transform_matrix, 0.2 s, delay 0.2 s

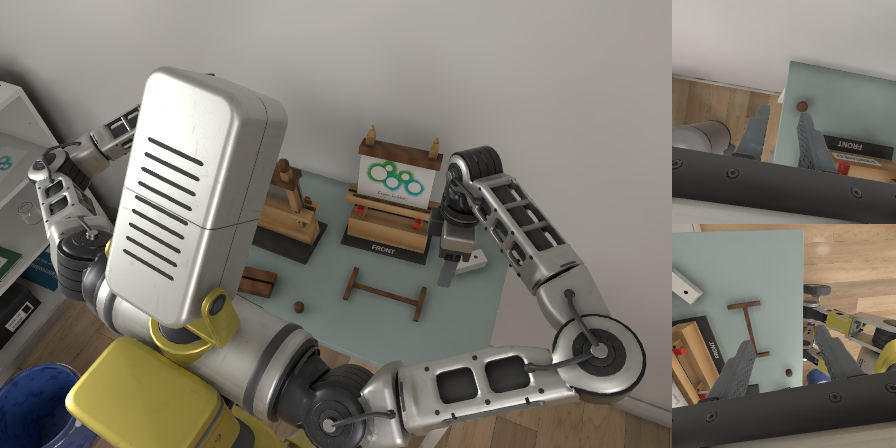R 368 -252 302, -15 -3 -99, -95 -28 15, 64. L 531 375 190, 44 5 -89, 7 -100 -2, 31. Base. Camera -99 -302 1006, 52 30 -80, 48 -87 -1
right matrix: 0.286 -0.947 -0.149 0.368 -0.958 -0.284 -0.031 -0.252 -0.013 0.152 -0.988 0.302; gripper: 0.064
left matrix: 0.893 0.069 0.444 0.531 0.053 -0.997 0.049 0.375 0.446 -0.021 -0.895 0.190; gripper: 0.031
base: 0.000 0.000 0.000

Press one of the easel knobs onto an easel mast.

right matrix: 0.285 -0.947 -0.149 0.368 -0.958 -0.284 -0.031 -0.252 -0.012 0.152 -0.988 0.302
left matrix: 0.887 -0.218 0.406 0.511 -0.204 -0.976 -0.078 0.375 0.414 -0.013 -0.910 0.129; gripper: 0.052
